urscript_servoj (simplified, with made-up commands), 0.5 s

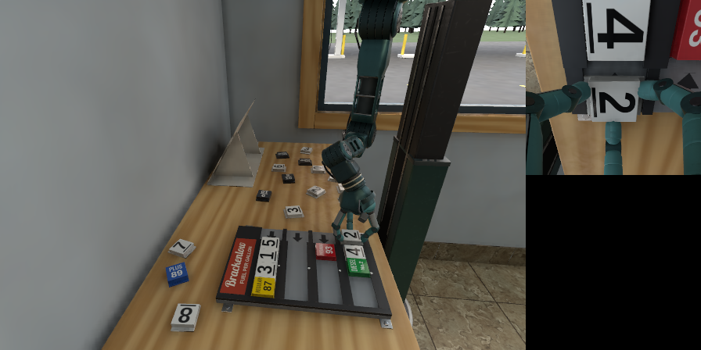R joints -66 -3 104 41 -95 101, 132 295 31, -1 1 -100, 87 -49 -1, 49, tips 0 -34 152, 31 18 152, -24 14 150. Torso joints 812. Base. Camera 300 976 573, 12 -88 -47, -99 -13 -1
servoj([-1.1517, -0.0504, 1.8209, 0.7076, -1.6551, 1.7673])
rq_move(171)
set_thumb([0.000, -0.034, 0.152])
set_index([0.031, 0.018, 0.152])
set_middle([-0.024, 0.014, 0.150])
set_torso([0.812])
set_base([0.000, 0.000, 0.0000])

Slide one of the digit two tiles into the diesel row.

servoj([-1.1542, -0.0368, 1.8040, 0.7100, -1.6547, 1.7672])
rq_move(162)
set_thumb([0.000, -0.038, 0.152])
set_index([0.034, 0.020, 0.152])
set_middle([-0.026, 0.015, 0.150])
set_base([0.000, 0.000, 0.0003])
